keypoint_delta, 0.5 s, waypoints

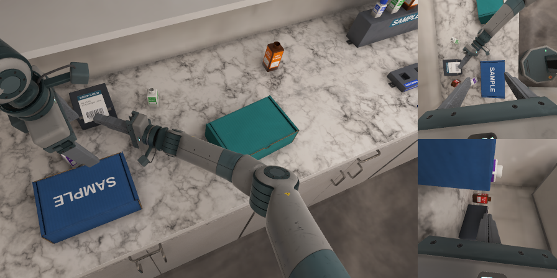R -298 794 535, -94 6 34, -4 -100 7, 0. L -228 535 313, 8 98 21, 51 14 -85, 100. Base. Camera 872, 5 86 51, 100 -5 0

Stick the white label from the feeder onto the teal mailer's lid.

R499475502502512497501521499 L500500500 B500500500
